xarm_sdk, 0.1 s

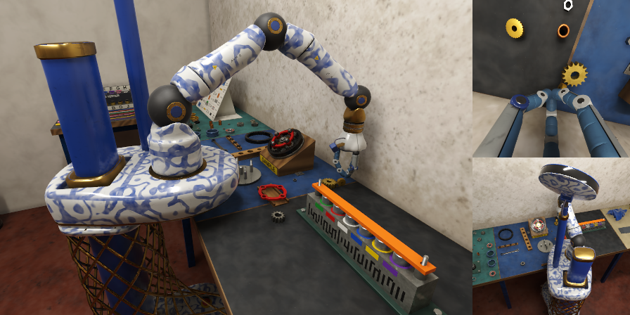R 591 119 63, 0 0 -100, -9 100 0, 0, tips 0 -7 147, 6 4 147, -7 4 147. Base. Camera 225 -709 509, 0 91 -41, 100 -2 -4
arm.set_servo_cartesian([591.2, 119.0, 63.1, -179.7, -0.2, -174.6])
arm.set_gripper_position(0)
arm.move_thumb(0.0, -6.7, 147.1)
arm.move_index(6.3, 4.4, 147.4)
arm.move_middle(-6.5, 4.3, 147.1)
base.move(0.0, 0.0, 0.0)

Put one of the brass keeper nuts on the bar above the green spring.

arm.set_servo_cartesian([590.8, 118.8, 59.6, -179.8, -0.1, -174.5])
arm.move_thumb(0.0, -2.6, 145.0)
arm.move_index(0.3, 1.1, 144.3)
arm.move_middle(-0.5, 1.3, 144.1)
